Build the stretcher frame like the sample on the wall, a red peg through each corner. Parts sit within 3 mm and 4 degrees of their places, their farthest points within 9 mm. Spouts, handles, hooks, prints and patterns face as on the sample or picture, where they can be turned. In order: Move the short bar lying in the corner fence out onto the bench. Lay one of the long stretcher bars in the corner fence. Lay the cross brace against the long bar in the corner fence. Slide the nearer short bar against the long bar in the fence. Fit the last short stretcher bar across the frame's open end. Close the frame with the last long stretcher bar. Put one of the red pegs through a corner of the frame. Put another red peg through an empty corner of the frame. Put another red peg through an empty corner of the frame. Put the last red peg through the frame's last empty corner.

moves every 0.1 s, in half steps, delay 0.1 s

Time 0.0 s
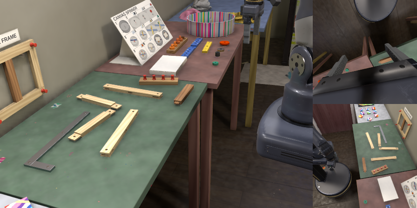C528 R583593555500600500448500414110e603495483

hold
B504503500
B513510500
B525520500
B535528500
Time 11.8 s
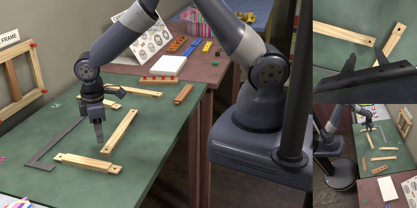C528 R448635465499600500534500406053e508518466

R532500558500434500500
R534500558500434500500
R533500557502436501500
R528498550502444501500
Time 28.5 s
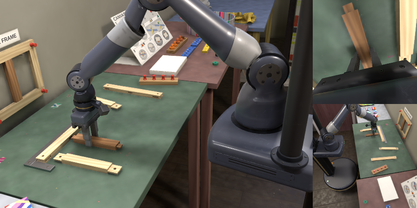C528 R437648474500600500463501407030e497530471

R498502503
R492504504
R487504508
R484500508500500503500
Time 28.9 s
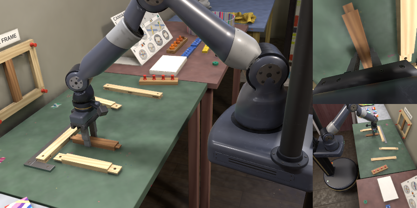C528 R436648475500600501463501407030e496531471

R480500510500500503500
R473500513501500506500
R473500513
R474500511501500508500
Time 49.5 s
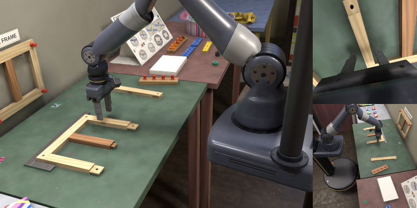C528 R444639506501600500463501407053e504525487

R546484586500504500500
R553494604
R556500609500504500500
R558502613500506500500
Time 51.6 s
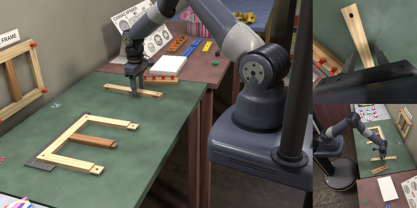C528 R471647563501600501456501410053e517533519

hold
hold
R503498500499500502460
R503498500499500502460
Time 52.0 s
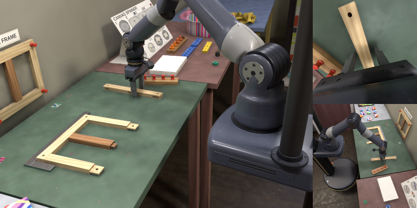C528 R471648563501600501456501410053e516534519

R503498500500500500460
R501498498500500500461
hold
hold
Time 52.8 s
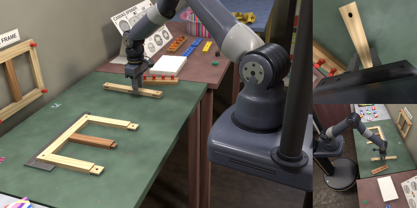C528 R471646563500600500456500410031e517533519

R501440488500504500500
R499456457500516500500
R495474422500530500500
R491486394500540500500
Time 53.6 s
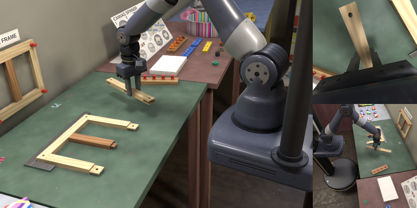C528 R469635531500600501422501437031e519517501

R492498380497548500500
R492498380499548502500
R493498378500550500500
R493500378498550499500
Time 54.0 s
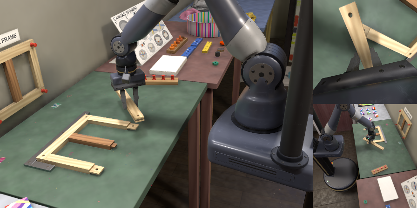C528 R468635505500600500405500470031e519512487

R492498380497548500500
R492498380499548502500
R492500382499548502500
R494502394497542500500
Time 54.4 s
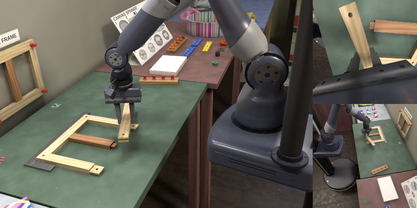C528 R466635478500600500400500506031e518510474

R495504412498536499500
R495510432500528500500
R497514450500520500500
R499520467497516500500
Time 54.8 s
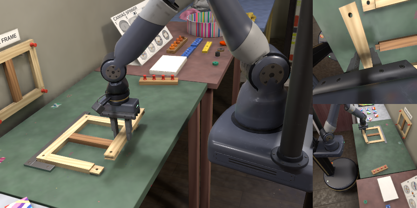C528 R465637460500600500405500530031e516511464

R501526476499512502500
R501532486
R502534494
R502530501
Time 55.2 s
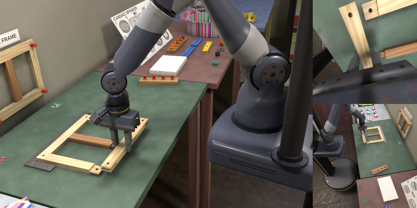C528 R465643455500600500407500536031e512514461

R500524503
R502514501
R502502501
hold
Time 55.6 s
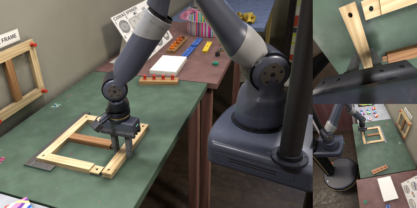C528 R465648455500600500407500536031e509517460

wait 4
R502498504
hold
hold
hold
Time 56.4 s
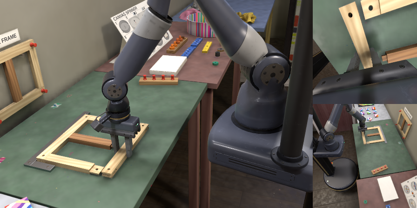C528 R465648455500600500407500536031e509517461

R499502502501504498500
R495504504501506498500
R491504506
R491500506
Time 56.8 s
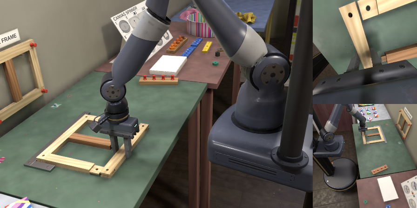C528 R464648456501600500408501539031e508518460

R493500502
R494500501
R492500501499500502500
R488498503
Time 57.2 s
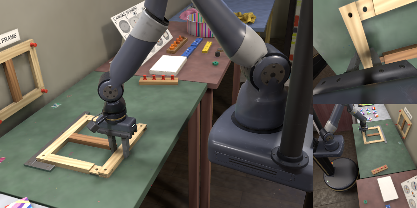C528 R463648456501600500408501538031e507519461

R487498498499498502500
R489500494
R488500496
R487500500500498503500
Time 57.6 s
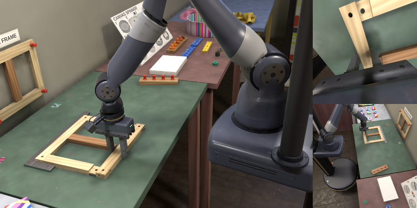C528 R461648456501600500407501538031e506519461

R483500503
R483500503499496504500
R484500501
hold
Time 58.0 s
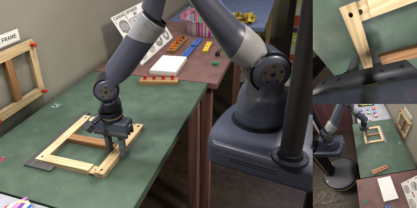C528 R460648456501600500407501537031e506520461

hold
hold
R487498500499496502500
R485500504498494499500
R481500506
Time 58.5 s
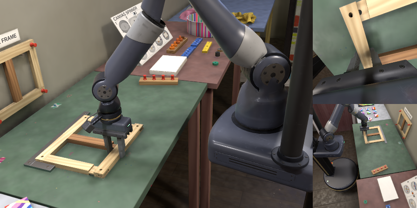C528 R459648456502600499407502537031e505520461

R481500506
R478500506501498506500
R475500507
R475500507
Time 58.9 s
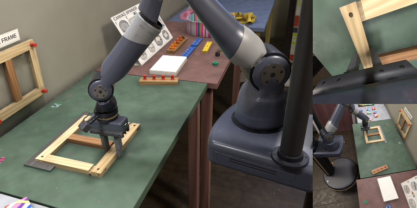C528 R457648457503600499407503536031e504521462

R475498507498500506500
R475498507
R472498507500500507500
hold
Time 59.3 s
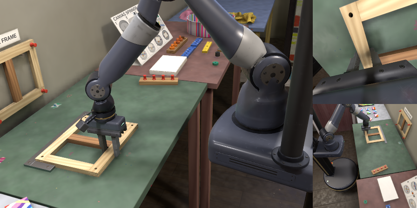C528 R455648458503600499407503536031e503522462

hold
R479498505501500506500
R486498505
R495498504500500503500
R500498503500500500500
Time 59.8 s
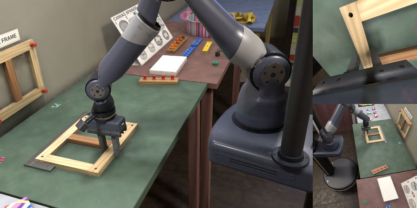C528 R455648458503600499407503536031e503522462

R502498501
hold
hold
R500500503500500500522
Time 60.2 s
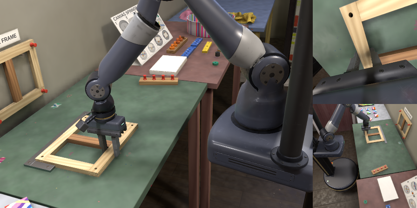C528 R455648458503600499407503536031e503522462

hold
hold
hold
R503498500
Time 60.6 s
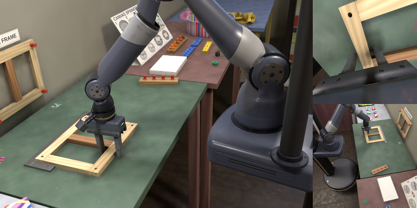C528 R455649458503600499407503536053e503522462

hold
R503488500
R502470501
R503450502
R503436502
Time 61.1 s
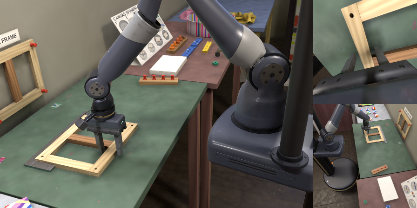C528 R455646458503600499407503536053e505520462

R505440524
R512454561
R520472594
R524488615
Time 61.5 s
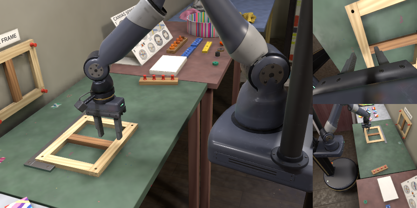C528 R456634464503600499407503536053e512514466

R525498625502500501500
R525500628
R526500626
R526500626
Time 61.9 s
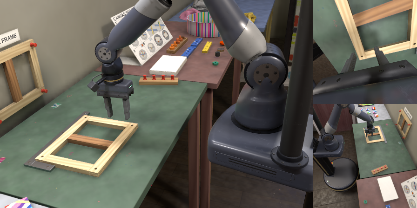C528 R461632490503600499407503536053e516512479

R525500628
R525500628502500501500
R525500628
R526500626
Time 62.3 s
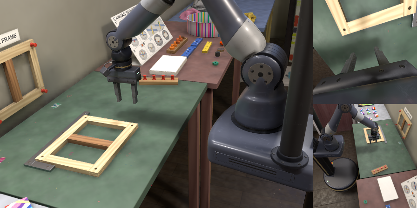C528 R465633518502600499407502536053e518515492

R525500628
R525500628
R525500625502500501500
R526500626
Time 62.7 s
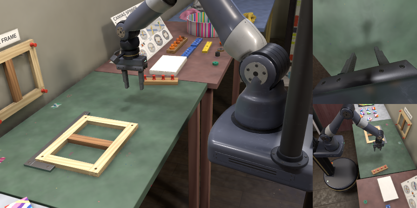C528 R470633546502600499407502536053e520520507

R526500626
R524500619
R522500605502500501500
R519500591
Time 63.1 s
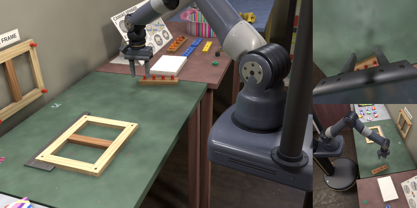C528 R474633573502600499407502536053e522530521

R514500565
R508500543
R505498524
R504498508
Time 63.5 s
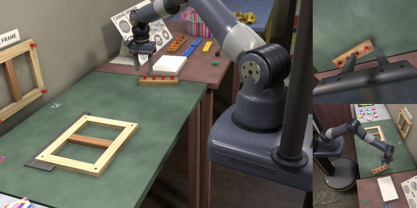C528 R477633589501600499407501536053e523538529

hold
hold
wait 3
R500498497
R501498496
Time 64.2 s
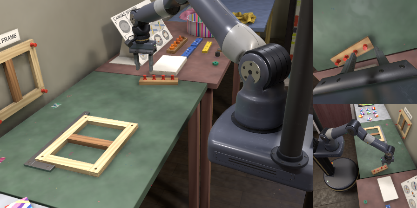C528 R477633590501600500407501536053e523539530

hold
hold
hold
R500512500502500501479
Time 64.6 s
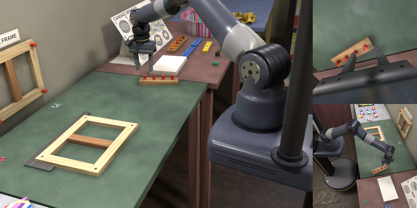C528 R477633590501600500407501536053e523539529

R500526500
R501534498
R503534500
R503530500
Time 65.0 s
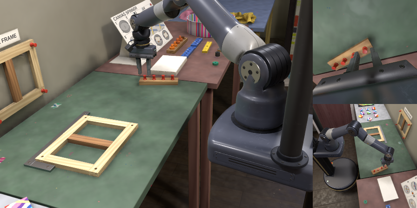C528 R477639590501600500407501536032e522541530

R501520498
R501510498
hold
hold
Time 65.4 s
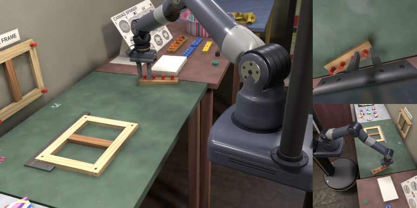C528 R477643590501600500407500536032e521543531

hold
R501498498500500500468
hold
hold
hold
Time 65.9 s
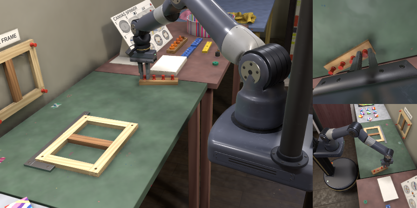C528 R477643590501600500407501536015e521543531

hold
hold
R501490498
R501478498
R501468498
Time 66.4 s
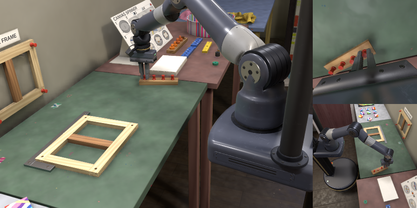C528 R477643590501600500407501536013e522543531

R501464498
R498460493
R490460480
R476466455
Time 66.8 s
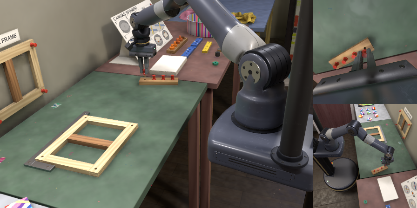C528 R477635590501600500407500536013e523539530

R459480425
R447490404
R441494392
R441498392
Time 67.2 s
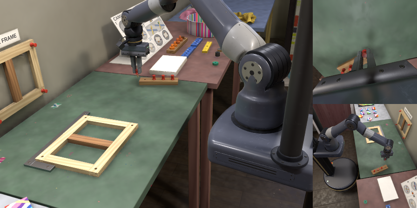C528 R469631575501600501407501536013e519532521

R438498389
R439498390
R439498390
R439498390
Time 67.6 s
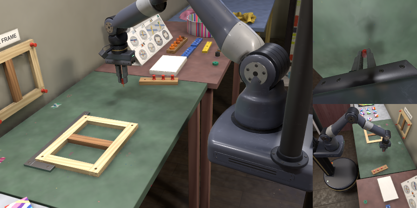C528 R456631551501600501407501536013e513527509

R441498392
R441498392
R441498392
R441500392
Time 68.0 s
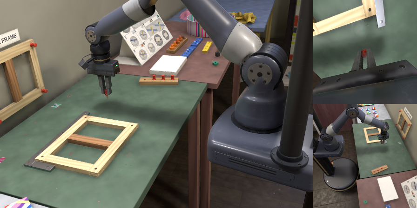C528 R442630527501600501407501536013e506526496

R439498390
R441498392
R439498390
R441498394
